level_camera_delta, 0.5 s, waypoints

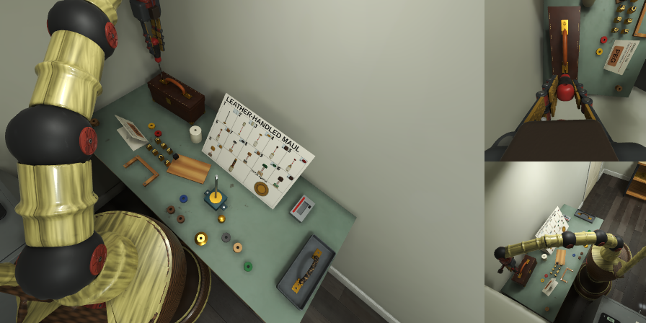R -290 587 849, -1 100 0, -52 -1 -85, 31. Base. Camera 886, 10 87 49, 99 -12 0

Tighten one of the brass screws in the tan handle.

R499495499499574500491
